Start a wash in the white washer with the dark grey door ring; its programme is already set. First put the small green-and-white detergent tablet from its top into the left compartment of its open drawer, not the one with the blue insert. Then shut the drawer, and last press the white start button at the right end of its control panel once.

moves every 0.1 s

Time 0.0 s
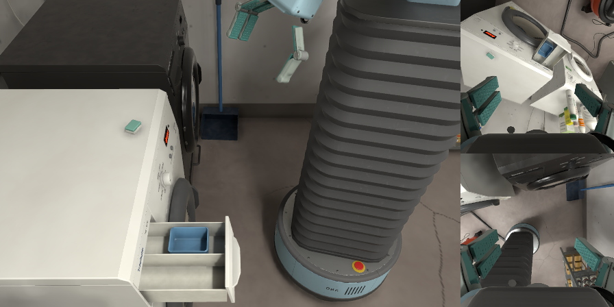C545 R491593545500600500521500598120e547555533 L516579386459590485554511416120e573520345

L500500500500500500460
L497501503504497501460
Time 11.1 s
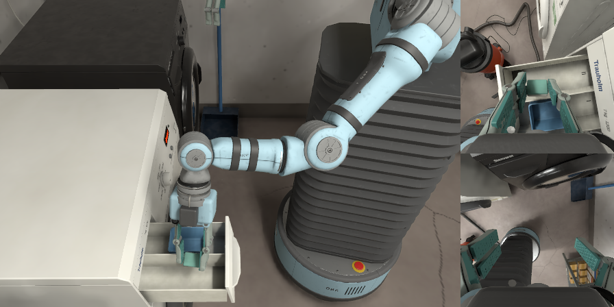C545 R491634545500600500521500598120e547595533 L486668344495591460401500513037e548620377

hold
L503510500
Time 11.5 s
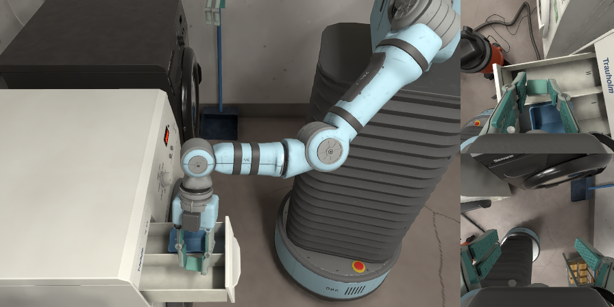C545 R491634545500600500521500598120e547595533 L487674344495591459401501513037e549621378

L503528496
L501526497499500501500
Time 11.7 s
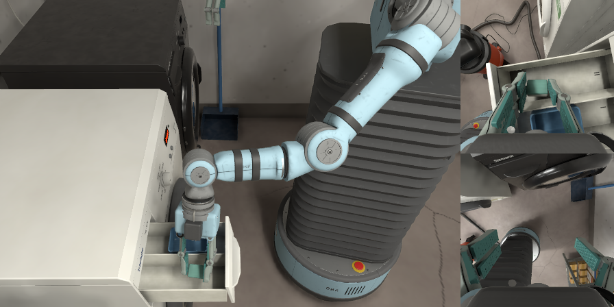C545 R491634545500600500521500598120e547595533 L487680343495591459401501513037e549622379

L499520498
L499515499
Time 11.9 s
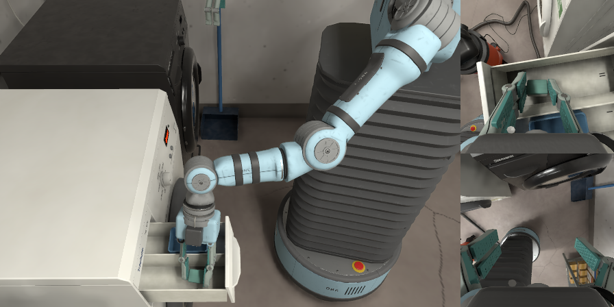C545 R491634545500600500521500598120e547595533 L487684342495591458401500513037e548623380

L500510500
L500505500
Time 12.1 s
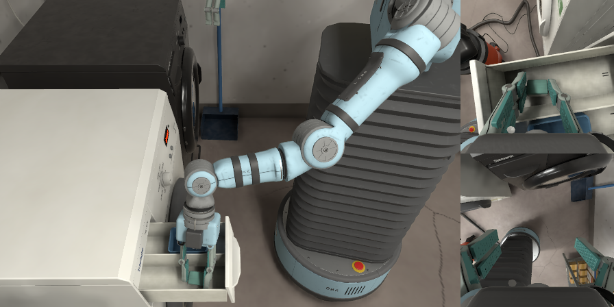C545 R491634545500600500521500598120e547595533 L487685342494591458401500513037e548623381

hold
hold
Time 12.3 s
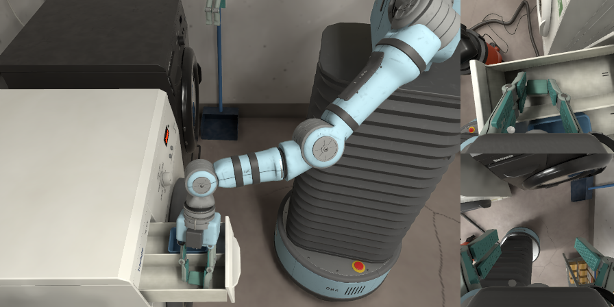C545 R491634545500600500521500598120e547595533 L487685342494591458401500514037e547623381

hold
L500502500501500500510
L500502500501500500509
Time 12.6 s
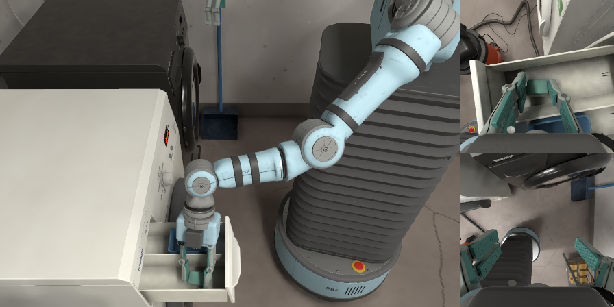C545 R491634545500600500521500598120e547595533 L487686342494591458401500513039e547623381

L500501499
hold
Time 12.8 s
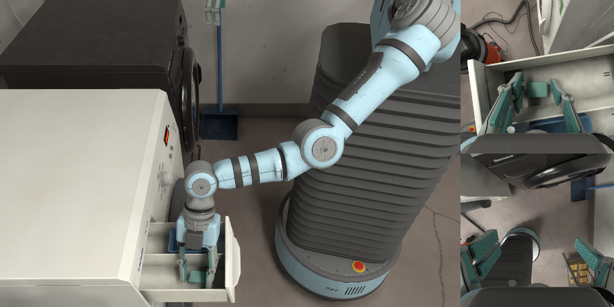C545 R491634545500600500521500598120e547595533 L487686342495591459401500513046e547622381

L500494501
L501486502
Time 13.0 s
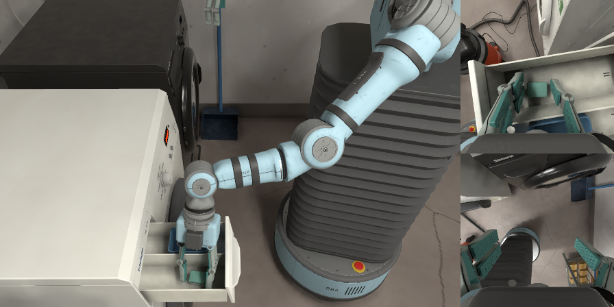C545 R491634545500600500521500598120e547595533 L487685342494591459401500514046e548623381

L501477503
L501470504
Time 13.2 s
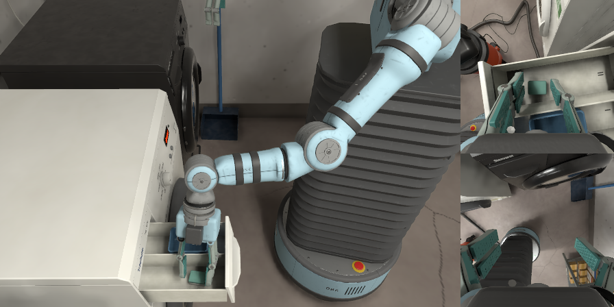C545 R491634545500600500521500598120e547595533 L487681343494591459401500514046e549623379

L501467504
L501469504
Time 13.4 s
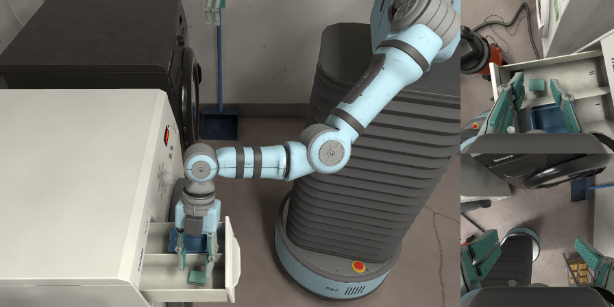C545 R491634545500600500521500598120e547595533 L487674344494591459401499514046e550622377

L501478503
L501490501
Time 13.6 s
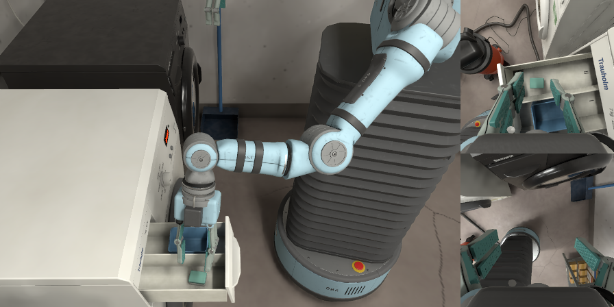C545 R491634545500600500521500598120e547595533 L487669344494591459401499514046e550621376

hold
hold
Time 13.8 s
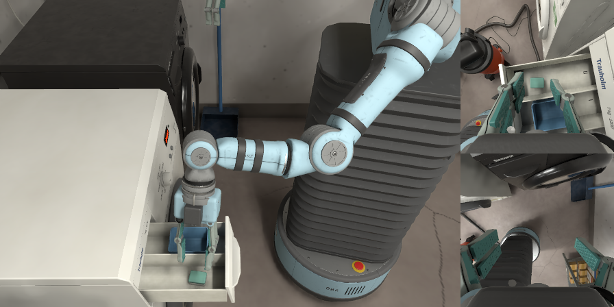C545 R491634545500600500521500598120e547595533 L487668344494591459401500514046e550621376

L505498501496502500460
L510496501492505501460
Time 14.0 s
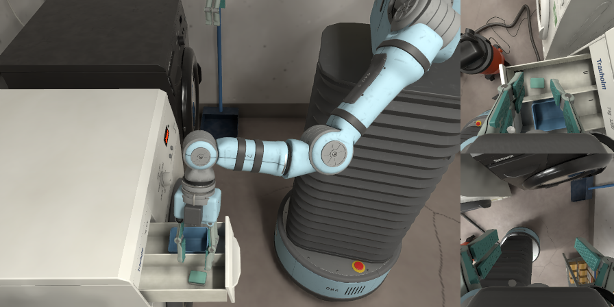C545 R491634545500600500521500598120e547595533 L488668344494590457401500515044e551622376

L515495501489508502460
L519494501487510502469
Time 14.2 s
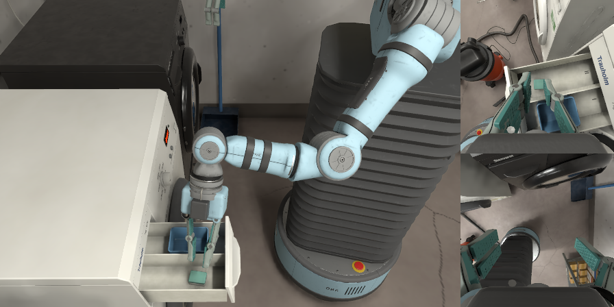C545 R491634545500600500521500598120e547595533 L491667345490586451402500520012e556625374

L522495502486511503500
L523496502486511504500
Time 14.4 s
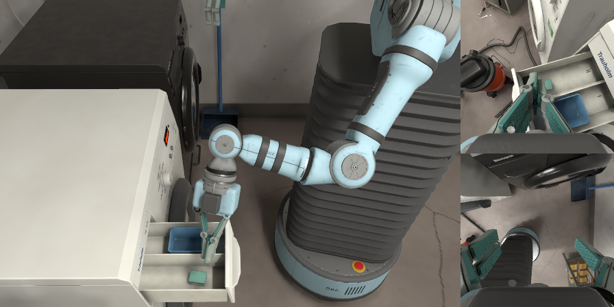C545 R491634545500600500521500598120e547595533 L495665345484581443404500528000e563628371

L523498503486512504500
L523501504487512504500
